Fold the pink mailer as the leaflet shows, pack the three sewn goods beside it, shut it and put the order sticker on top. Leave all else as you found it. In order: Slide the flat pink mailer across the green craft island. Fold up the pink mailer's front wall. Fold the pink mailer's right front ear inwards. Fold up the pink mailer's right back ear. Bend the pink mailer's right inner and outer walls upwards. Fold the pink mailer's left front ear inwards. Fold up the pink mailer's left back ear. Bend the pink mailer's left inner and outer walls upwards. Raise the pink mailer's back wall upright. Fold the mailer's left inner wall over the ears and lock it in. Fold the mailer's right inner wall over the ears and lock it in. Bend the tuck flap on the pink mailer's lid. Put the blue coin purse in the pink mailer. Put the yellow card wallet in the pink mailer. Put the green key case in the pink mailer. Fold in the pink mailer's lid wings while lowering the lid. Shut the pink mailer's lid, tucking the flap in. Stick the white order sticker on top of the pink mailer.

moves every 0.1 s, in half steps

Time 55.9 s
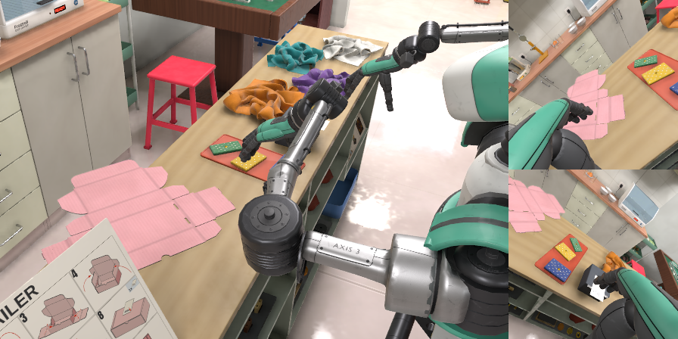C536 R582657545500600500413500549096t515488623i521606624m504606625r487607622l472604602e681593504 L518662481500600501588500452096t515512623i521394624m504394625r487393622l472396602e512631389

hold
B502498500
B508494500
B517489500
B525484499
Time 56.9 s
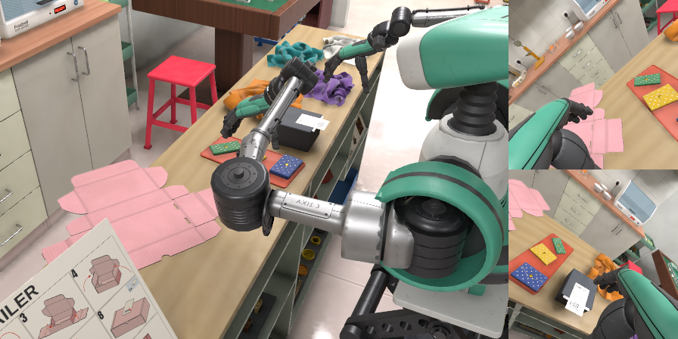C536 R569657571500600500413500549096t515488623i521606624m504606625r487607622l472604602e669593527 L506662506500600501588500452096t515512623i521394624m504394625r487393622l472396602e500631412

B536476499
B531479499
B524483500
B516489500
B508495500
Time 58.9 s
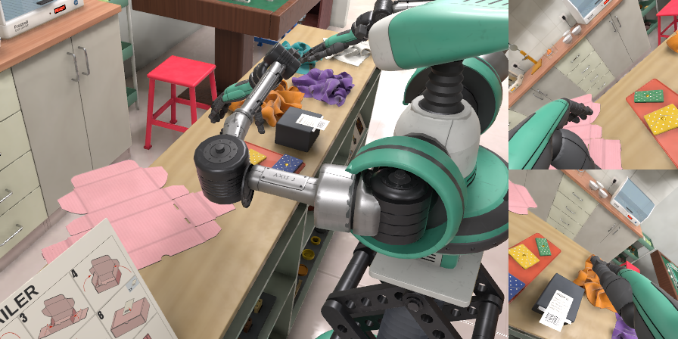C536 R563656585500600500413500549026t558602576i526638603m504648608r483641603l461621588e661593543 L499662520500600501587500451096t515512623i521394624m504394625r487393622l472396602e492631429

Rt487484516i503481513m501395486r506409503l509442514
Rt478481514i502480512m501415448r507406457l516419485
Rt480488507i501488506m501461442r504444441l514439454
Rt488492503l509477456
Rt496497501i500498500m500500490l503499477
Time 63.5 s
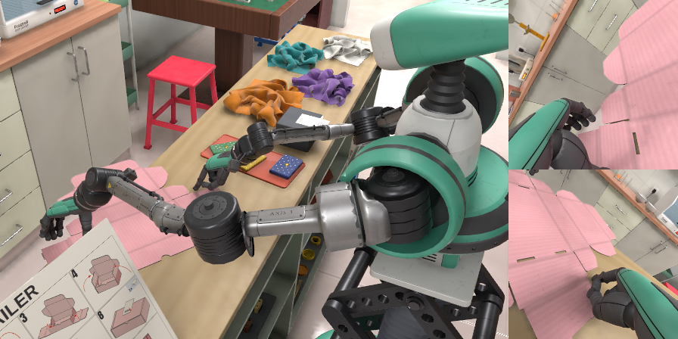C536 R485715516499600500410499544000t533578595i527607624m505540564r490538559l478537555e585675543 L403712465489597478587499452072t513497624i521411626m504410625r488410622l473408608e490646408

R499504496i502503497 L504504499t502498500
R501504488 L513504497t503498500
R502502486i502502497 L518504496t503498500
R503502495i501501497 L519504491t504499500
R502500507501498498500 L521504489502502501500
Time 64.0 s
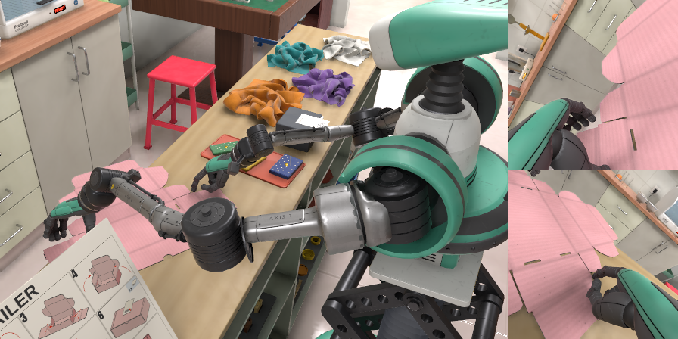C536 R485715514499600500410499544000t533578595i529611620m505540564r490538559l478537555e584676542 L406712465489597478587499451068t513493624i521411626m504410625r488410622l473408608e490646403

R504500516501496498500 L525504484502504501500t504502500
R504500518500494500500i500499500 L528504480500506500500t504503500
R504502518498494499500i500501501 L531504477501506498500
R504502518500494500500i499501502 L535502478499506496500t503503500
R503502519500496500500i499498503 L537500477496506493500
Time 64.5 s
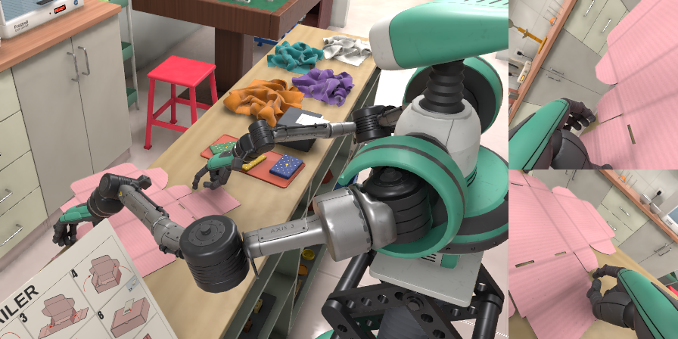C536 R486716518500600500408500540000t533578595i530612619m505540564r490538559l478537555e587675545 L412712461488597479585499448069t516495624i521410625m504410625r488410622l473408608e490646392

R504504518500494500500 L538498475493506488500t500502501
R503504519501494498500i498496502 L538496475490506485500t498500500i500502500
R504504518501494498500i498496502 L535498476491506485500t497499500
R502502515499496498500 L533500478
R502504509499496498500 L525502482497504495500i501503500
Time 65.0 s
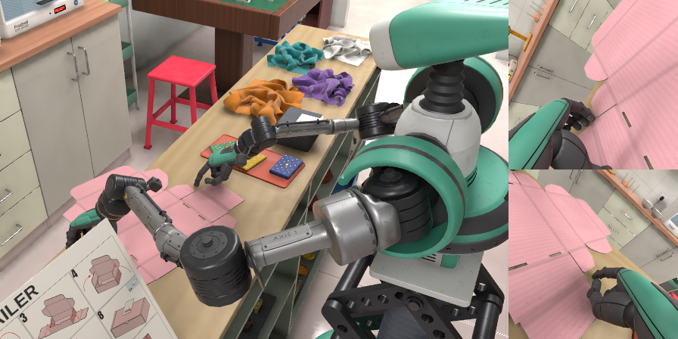C536 R487715522499600500406499534000t533578595i530611621m505540564r490538559l478537555e589673547 L422710454496596474582488444071t516496624i520409625m504410625r488410622l473408608e491645384

L515502490
Li501503500
R501504502501502498500
Ri498497501
Li501503501
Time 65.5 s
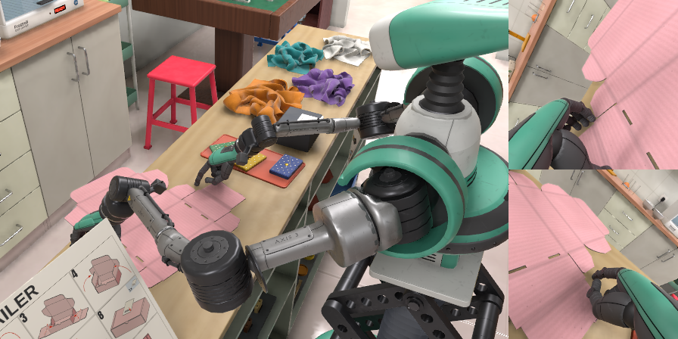C536 R487715523499600500406499534000t533578595i529611621m505540564r490538559l478537555e590673547 L424710453496596473581487443070t515496624i521411625m504410625r488410622l473408608e492644382

L504504499500500500500
Ri498497501 L516504496
R501504502501498498500i498496501 L529504491500502500500
R501504504501496498500 L541502486499504498500
R500504506501494498500 L548502482499506498500i500502500
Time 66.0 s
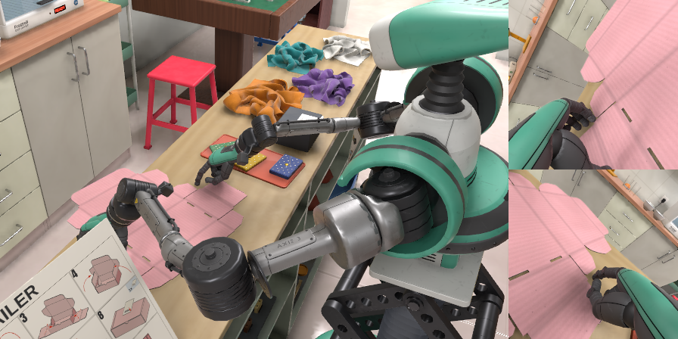C536 R487715523499600500405499533000t533578595i528610621m505540564r490538559l478537555e590673548 L427710451495596474581489442070t515496624i521411626m504410625r488410622l473408608e493644377

R500502508499494498500i499496501 L550502476499508498500
R500502508499494498500 L551500472499508498500
R498504508501494498500 L551500470501508498500
R498504506501494498500i499497501 L552500468501508498500
R498504501501494498500i500498501 L552498468501508498500
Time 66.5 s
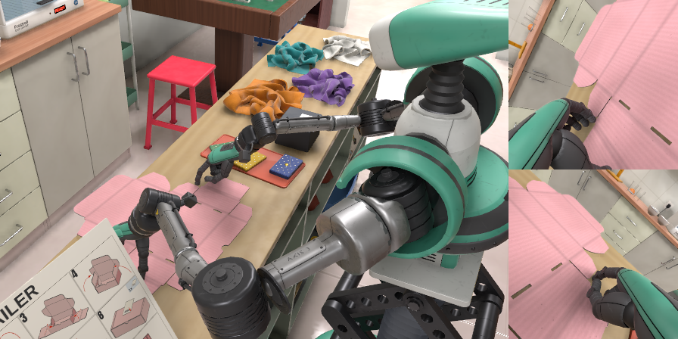C536 R486715525499600500404499527000t533578595i528608622m505540564r490538559l478537555e591672549 L440710445493596474577488437070t515496624i521412626m504410625r488410622l473408608e498642365

R496504499499494498500i500499501 L553498471499508498500i501500500
R495502497499492498500 L553500471498508499500i500499500
R496502493501492498500 L552502468500506500500
R494502490501492498500i501500500 L552504468501506498500
R493502488501492498500 L552504468501508498500i500499500
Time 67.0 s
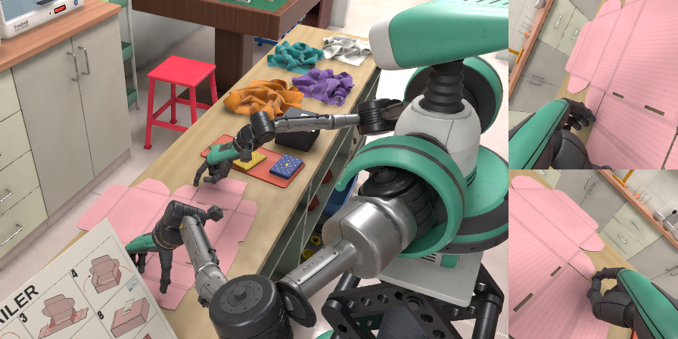C536 R485715524499600500402499520000t533578595i528608622m505540564r490538559l478537555e590672549 L455710436491596474572488432070t515496624i521411625m504410625r488410622l473408608e505638354

R493502488501492498500i501501500 L551504470499508498500
R495502486501492498500i501501500 L548504473499506498500i500501500
R495502486 L543502476499506498500
R495502488498496499500i501500500 L534502480
R495502488498496499500 L524502486498504499500
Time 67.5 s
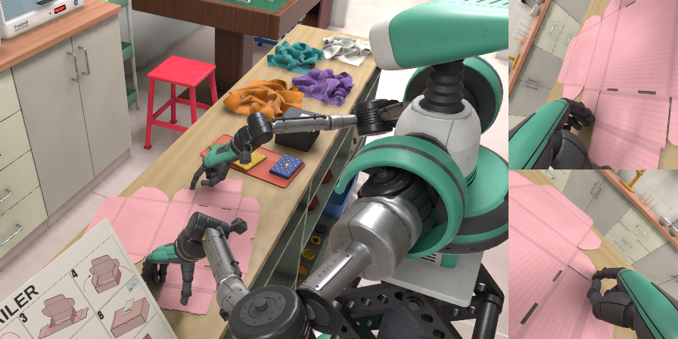C536 R484715521499600500401499515000t533578595i528610622m505540564r490538559l478537555e588672548 L466710430490596475568488428071t515496624i521410625m504410625r488410622l473408608e512634347

R498502493501496498500i502499500 L517502492i501502500
L510502494501502498500
hold
hold
Ri500498500
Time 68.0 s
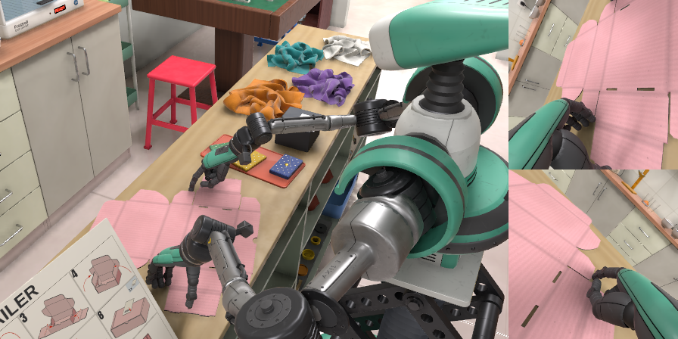C536 R483715520500600500401500514000t533578595i529611621m505540564r490538559l478537555e587672548 L469710428490596475567488427070t515496624i521411625m504410625r488410622l473408608e513633345

R500492500 L498492499
R500472500500502500500 L498474499502502499500
R507448504500504500500i500499501 L495450505507506498500
R521426508500506500500i500501500 L490428514514508495500i500499500
R533422509500506500500 L488422524514510495500
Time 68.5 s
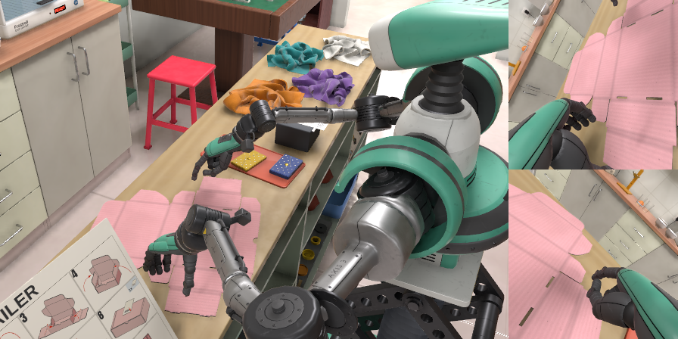C536 R486704521500600500401500517000t533578595i529609621m505540564r490538559l478537555e588670550 L467700430492598481563491423070t515496624i521411625m504410625r488410622l473408608e515630343

R535438507500504500500 L487436526512508495500
R528462505501504498500i499500500 L490460522507506496500
R514484504501502498500
L499496504
hold
hold
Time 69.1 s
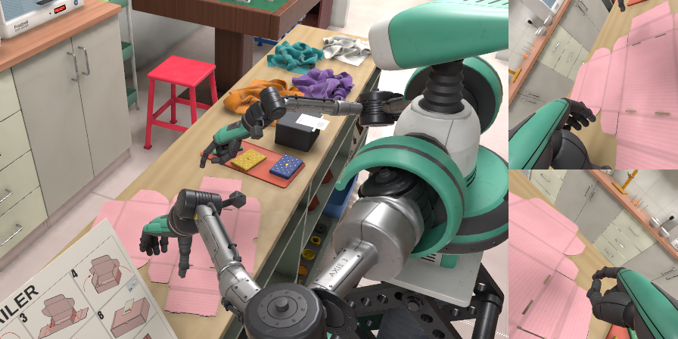C536 R490697522500600500402500519000t533578595i529610621m505540564r490538559l478537555e591667553 L466693434493599486560493420070t515496624i521411625m504410625r488410622l473408608e515629344

B499499503
B495495514
B490488530
B485481547
B481475559
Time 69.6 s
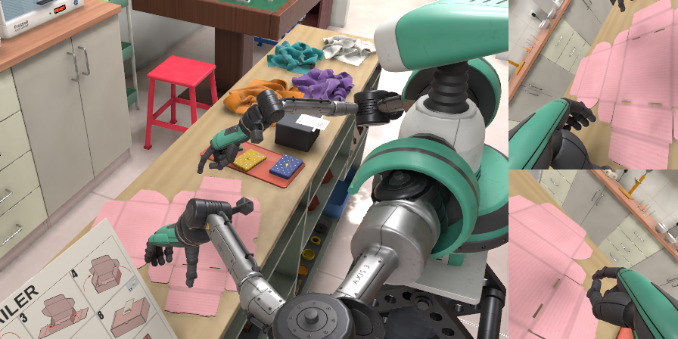C536 R489698515500600500401500511000t533578595i529610621m505540564r490538559l478537555e587667554 L471693426495599486566493425070t515496624i521411625m504410625r488410622l473408608e527629340

B478472568
B477470572
B477471572
B479473567
B482477557
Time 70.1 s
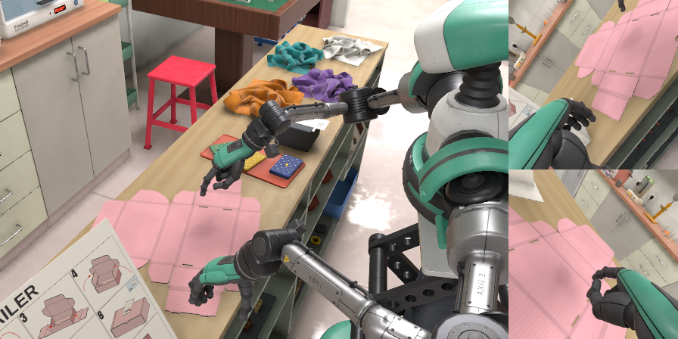C536 R493697496500600500401500487000t533578595i529610621m505540564r490538559l478537555e577667557 L497692405498599485582493444070t515496624i521411625m504410625r488410622l473408608e572629334

B486482544
B491489527
B497496511
hold
hold
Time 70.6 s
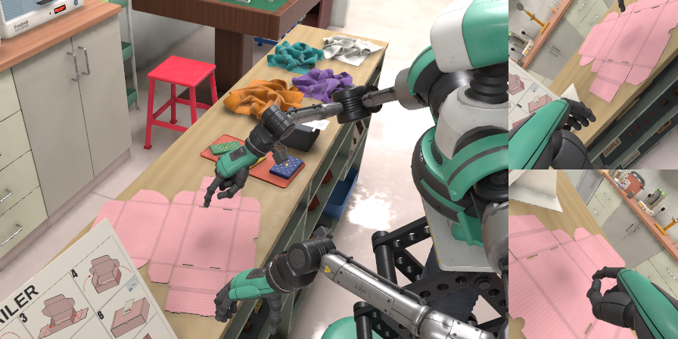C536 R494697489500600500402500478000t533578595i529610621m505540564r490538559l478537555e573667557 L507692399499599484587493451070t515496624i521411625m504410625r488410622l473408608e587629335

hold
hold
R520506493 L494502521
R538516481498502499500 L481510541
R560528468494504498500 L467518564500504500500
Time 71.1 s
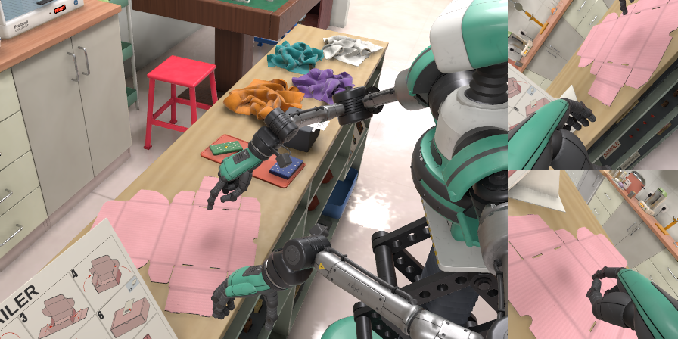C536 R497698488500600500402500478000t533578595i528610621m505540564r490538559l478537555e575669557 L505693401499599484587493451070t515496624i521411625m504410625r488410622l473408608e583631336

R574534462494504498500 L460520581502510501500
R583540458494504498500 L461520587502520499500
R586538456494504498500 L462520581503526497500
R586538455492504498500 L464518573505532497500
R584538456492504498500 L467518570506536500500
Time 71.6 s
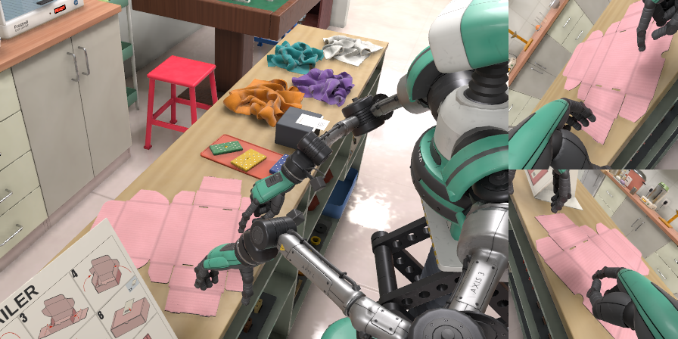C536 R518708476501600494402500482000t533578595i528610621m505540564r490538559l478537555e584676557 L495699423499599487576492436070t515496624i521411625m504410625r488410622l473408608e565641347

R569532464e528520495 L468516568506536500500
R550522474e518512496 L468516568507536498500
R526510486e509506498 L466516567505536497500
R510504494498500499500e504504499 L466518567505536497500
L468518568507536498500
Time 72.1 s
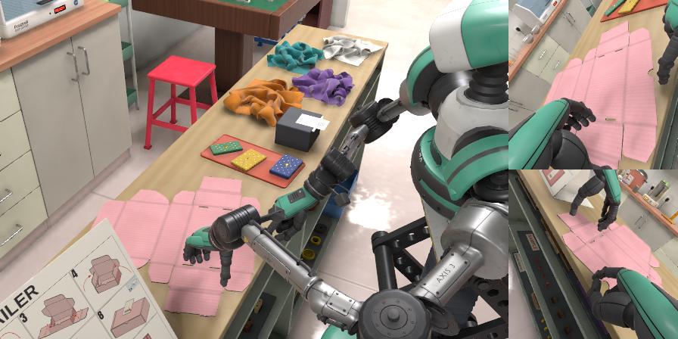C536 R529713470501600491401500483000t533578595i528610621m505540564r490538559l478537555e589680556 L486703440498600492552494415070t515496624i521411625m504410625r488410622l473408608e553647360

L468516568507536498500
L466514567506536500500e456512573
L466516567504536499500
L465518571505536497500
L464518573505534497500
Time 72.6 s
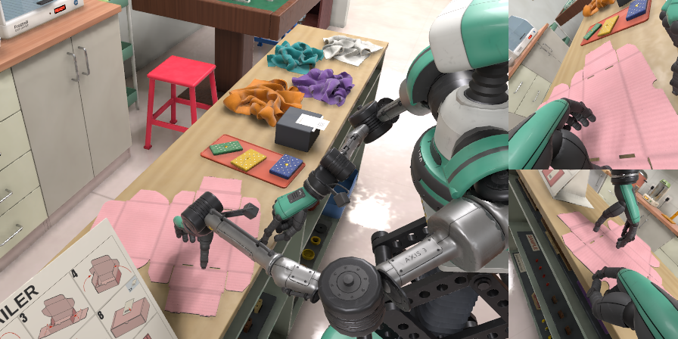C536 R529713471501600491401500483000t533578595i528610621m505540564r490538559l478537555e589680556 L478708458499600497522498402070t515496624i521411625m504410625r488410622l473408608e542651380

L466516566504526499500
L475512549502518501500
L487506527
hold
hold
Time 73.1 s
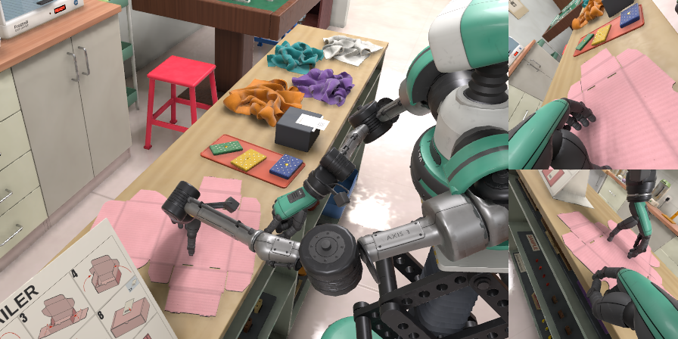C536 R529713471501600491401500483000t533578595i528610621m505540564r490538559l478537555e589680556 L472710469500600499508499400070t515496624i521411625m504410625r488410622l473408608e538652397

hold
hold
hold
L500504500
L500508500
L500512500
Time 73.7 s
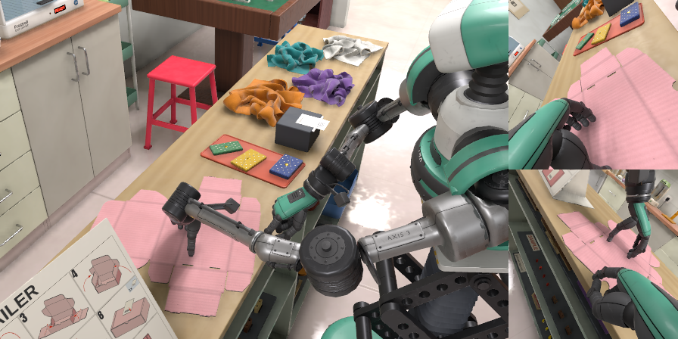C536 R529713471501600491401500483000t533578595i528610621m505540564r490538559l478537555e589680556 L472711469500600500508500400070t515496624i521411625m504410625r488410622l473408608e538652397

L500514500
L501520498
L501524496
L501528496i499499500
L501532496
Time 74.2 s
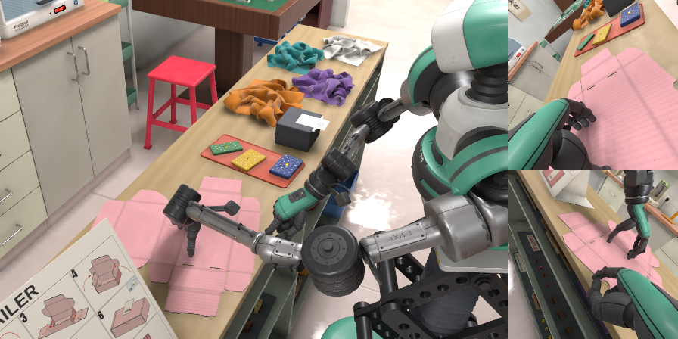C536 R530713470501600491401500483000t533578595i528610621m505540564r490538559l478537555e589680556 L472711469499600501508501400069t515496624i521411625m504412625r488410622l473408608e538653397

L501534496
Lm499497501
Li499498501
hold
Li500497501m500496502
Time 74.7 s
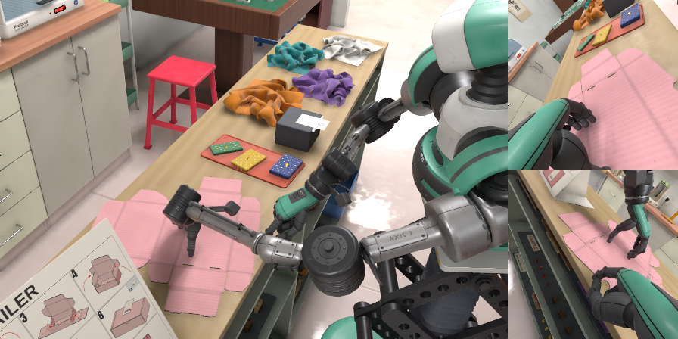C536 R530713470501600491401499483000t533578595i528610621m505540564r490538559l478537555e589680556 L472711470499600502508502400070t515496624i521412626m504412625r488410622l473408608e538653397

R492506500 L501536496
R488514497 L501538496t501498501m500496501
R488518497 Li499496500
R492514500 Lm500495501
R493508502
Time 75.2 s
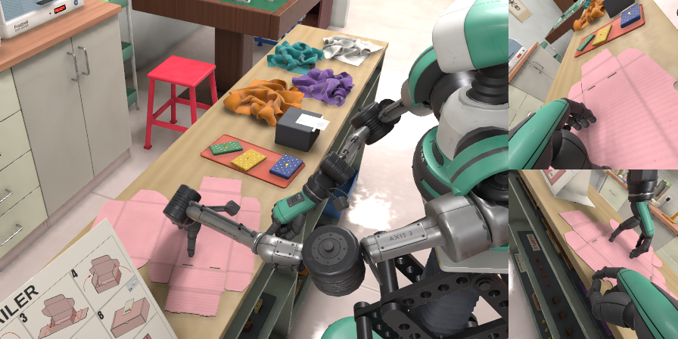C536 R529716470501600491401499483000t533578595i529610621m505540564r490538559l478537555e589680555 L472711470499600502508502400069t515496625i521412626m504412625r488410622l473408608e538653397

R493506502 Li500495499
R494506500 Lm500494501
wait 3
Lt501497500m500493502
Ri501500501
R493504502 Lm500492502
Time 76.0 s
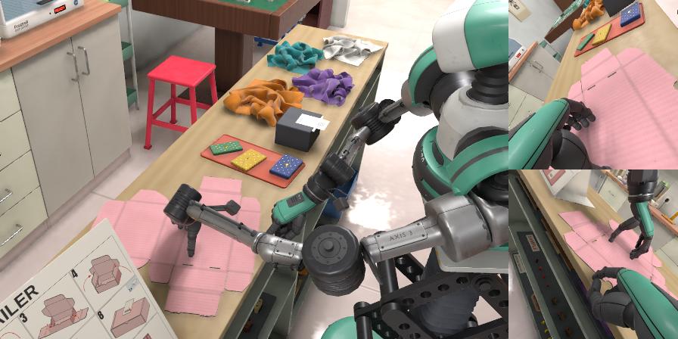C536 R529716470500600491401499483000t533578595i529610621m505540564r490538559l478537555e589680555 L472711470498600501508501400071t515496624i521410625m504412625r488410622l473408608e538653397

R489504503 Li499498500
R485506502i500501500
R483506502 Lt500497500i499499500m500492502
R485504502
Ri499500500 Lt501496500m500491502
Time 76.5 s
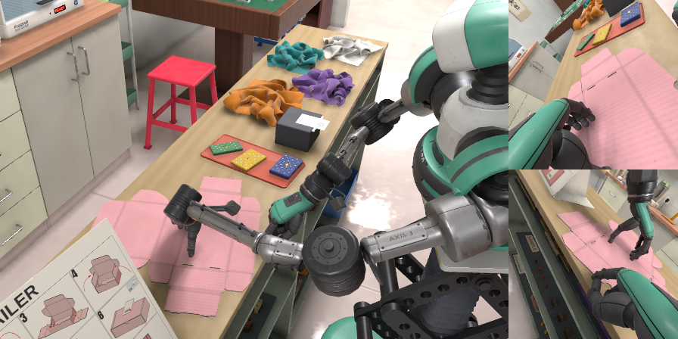C536 R527716470500600491401499483000t533578595i530610622m505540564r490538559l478537555e589680555 L472711470498600501508501400071t515496624i521409625m504412625r488410622l473408608e538653397

Ri499501499 Li500501500
Lm500491502
Ri498502499
R491506504i498502499 Li500502501
R487506503 Li500503501m500490502
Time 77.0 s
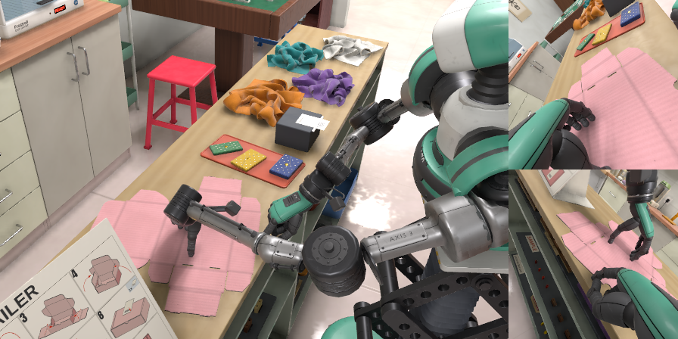C536 R526716470500600491402498483000t533578595i530608622m505540564r490538559l478537555e588680555 L472711470498600502508502400071t515496624i521408625m504411625r488410622l473408608e538653397

R486506505i498502498
Lt501496501i500504500
Ri498504498
Ri497503499 Li500505500m499490502
L501538496
R491502502501500498500
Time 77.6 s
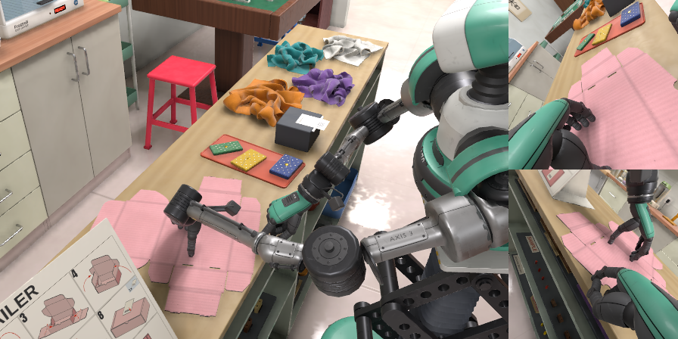C536 R526716470500600491402498482000t533578595i530606621m505540564r490538559l478537555e588680555 L472711470498600501508501400070t515496624i521410625m504411625r488410622l473408608e538653397

R489500503501502498500i496504499 Lm499489502
R487500503508504502500 Li500504500
R489502503517504513500i497505499
R492502500528504520500
R494502498532506521500i498508498
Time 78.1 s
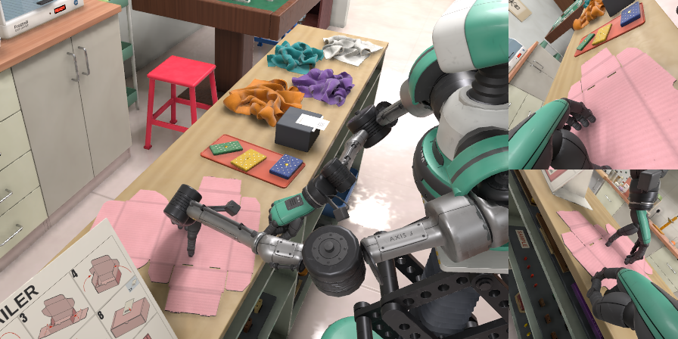C536 R525715470491600504402492483000t533578595i528604623m505540564r490538559l478537555e587681552 L472711470498600501508501400069t515496624i521412625m504411625r488410622l473408608e538653397

R493502496534506519500i498509497 Lm499489502
R493502496535506517500i499510497 Li501502501
R493502494533510517500i499512496
R492502492529516516500 Li501501501m499488502
R493504488519522515500i500513495 Li501501500
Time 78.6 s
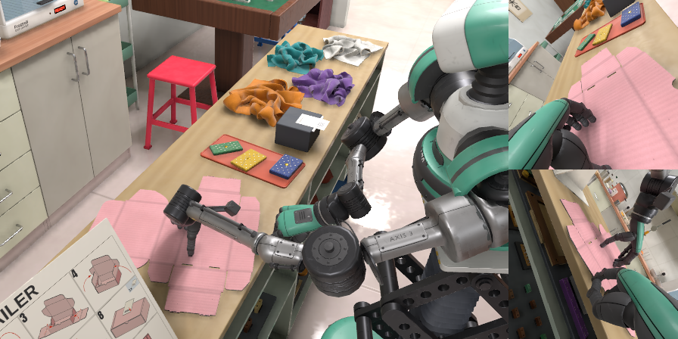C536 R526716468478592531403481487000t533578595i527605623m505540564r490538559l478537555e582684541 L472711469498600502508502400069t515494625i521412626m504410626r488410622l473408608e538653397

R492506483508530517500
R492508481501534519500i500513495 Lm500490501
R490508483498534522500i501513494e496512445
R488510484497528526500i501514494 Lt501499500i500500499
R485510488496522532500i502514494 Lm500491501
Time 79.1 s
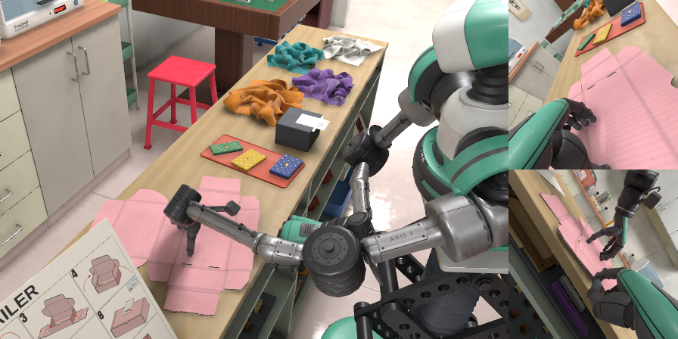C536 R526718464470587538408463511000t533578595i526606623m505540564r490538559l478537555e581688528 L472711469498600501508502400069t514494624i522412625m503409625r488410622l473408608e538653397

R485508496491512533500i502516493 Li499500500
R485502509486496529500i503516493 Lt502500501i499499501m501493502
R481496516484486523500i503517492 Lt503501501
R477490517481482516500i503517492 Li500499500m501494502
R471486515481482509500i503518492 Lt504502500
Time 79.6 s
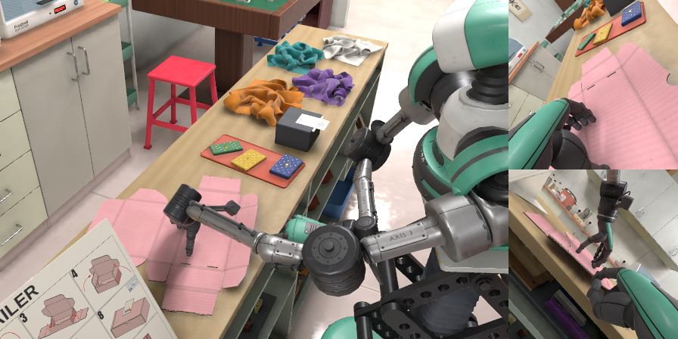C536 R523717465451584524416447511000t533578595i528609622m505540564r490538559l478537555e584688534 L472711470498600501509502400069t513494625i521412626m503408626r488410622l473408608e538653397

R467486514482482506500i503517492 Lt503499500i500500499m501499500
R459486514483484495500i503515492e492476547 Lt503492500i500504500m501502500
R454482511480488482500i503510493e485474540 Lt503486500i500507501m501505500
R452476508481492470500i503505496e480476528 L506540493497502495500t503489500i500505500
R455476507487494463500e475480510 Lt503492500i500503500m501503500
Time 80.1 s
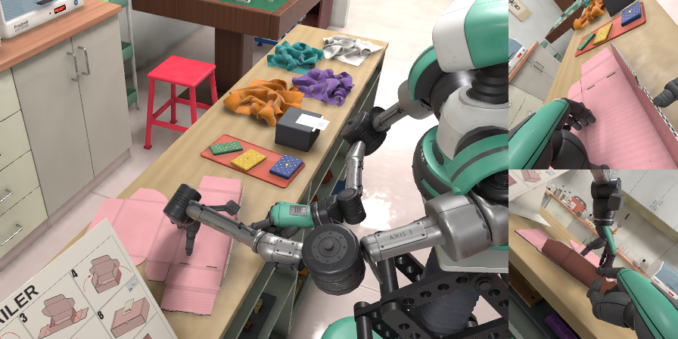C536 R516712467455589507411455509000t533578595i529624615m505540564r490538559l478537555e582682545 L472711470498600501508502400068t512493624i520412625m503409625r488410622l473408608e538653398

R457478505492498461500i503500499e469482498 Lt503496500i501502500
R458482503494498459500i503498500 Lt503498500i501501500m501502500
R456488503497498458500i502497500 Lt502500501i501500501
R454494502497498458500i502496501 Lt502501501
R454504500498498462500i502493502 Li501499501
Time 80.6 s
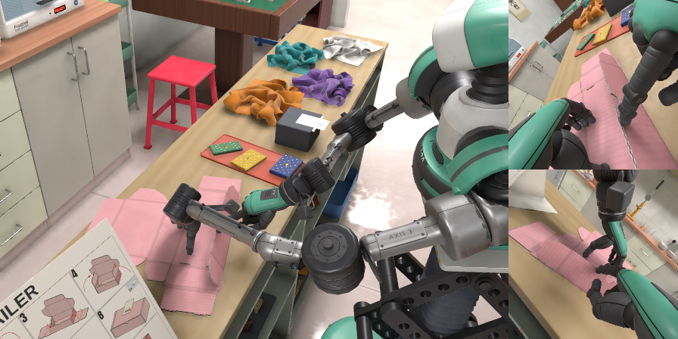C536 R507707468488599501401488510000t533578595i530624614m505540564r490538559l478537555e574678542 L472711470498600501508501400065t513492624i520413625m504411625r488410622l473408608e538653398

R459516499497498470500i502492502 Lt502502500
R467526500499498481500i502490503
R477530500499498487500i502489505 Li501498500
R491524504501494490500i503489505 Lt502503500
R503506505503488488500i503489506
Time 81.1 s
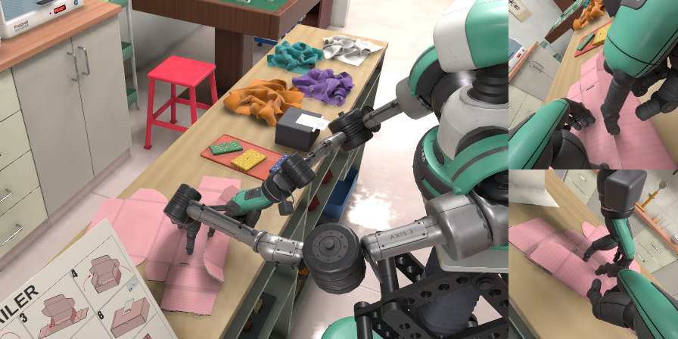C536 R502709468496600499400496509000t533578595i529620615m505540564r490538559l478537555e571677539 L472711470498600501508501400065t512492624i519413625m504412625r488410622l473408608e538653398

R518478511504480486500i503487506
R531452516504470485500i502486507 L502540492m500499501
R539442531505464483500i502484507e497470549
R541446548506464485500i500487505e507466562
R536458569505464487500i498494503
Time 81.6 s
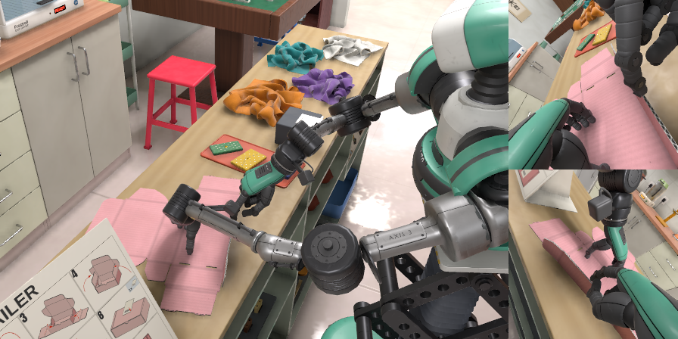C536 R511696476505600504402505483000t533578595i531604622m505540564r490538559l478537555e571672549 L472711470499600501508502400065t513492624i520413625m504412625r488410622l473408608e538653398

R532474583505464487500i498502500
R527488592504464486500i498505499
R523496595503464488500i499505499
R520500596503464488500
R516504595505464489500
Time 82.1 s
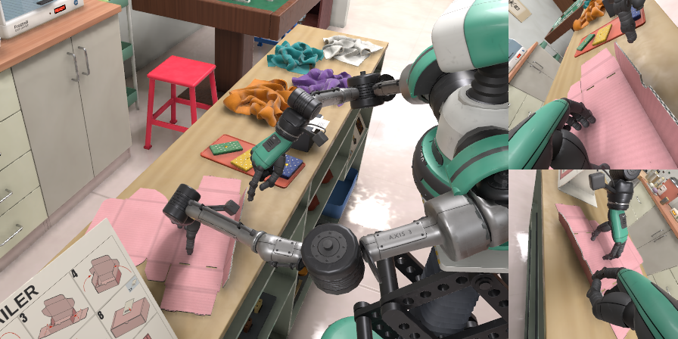C536 R519693500512599510413515454000t533578595i529610622m505540564r490538559l478537555e584663569 L472711470499600502508502400065t513492624i520413625m504412625r488410622l473408608e538653398

R511512592505466489500
R503524590504466491500
R496538580503466490500
R484548562503470490500
R477552541503474490500
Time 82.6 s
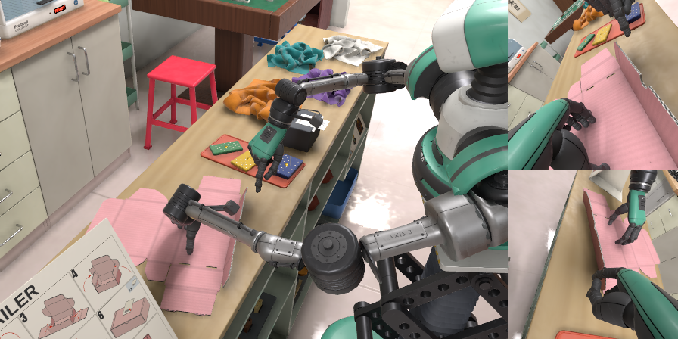C536 R519701520516597517430523432000t533578595i529610622m505540564r490538559l478537555e594655579 L472711470498600502508502400065t513492624i520413625m504412625r488410622l473408608e538653398

R474548522503478495500
R479534511503484497500
R486518505
hold
hold
hold
